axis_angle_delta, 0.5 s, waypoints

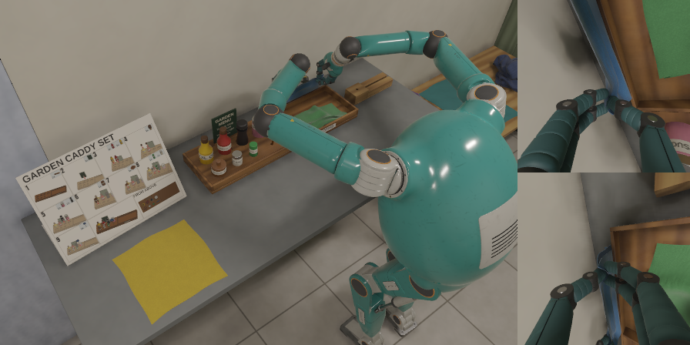R 649 -93 935, 54 1 -84, -84 8 -53, 0, tips 0 -5 145, 12 8 146, -12 7 148. L 675 102 934, 54 -1 -84, -76 42 -49, 0, tips 0 12 145, 12 -1 147, -12 1 145. Base. Camera -451 974 2074, 55 -39 -74, -58 -81 0

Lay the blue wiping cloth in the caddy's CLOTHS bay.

right position: -9.1 -0.1 -0.9; rotation: -0.03 1.00 -0.03 4.9; gripper: 0.0; thumb: 0.0 1.9 -1.1; index: 0.0 -1.3 -0.6; middle: 0.0 -1.8 -0.9
left position: -9.8 0.0 -1.9; rotation: -0.08 0.98 0.18 4.9; thumb: 0.0 -1.8 -0.9; index: 0.0 1.5 -0.8; middle: 0.0 1.2 -0.6
base: 0.0 0.0 0.0
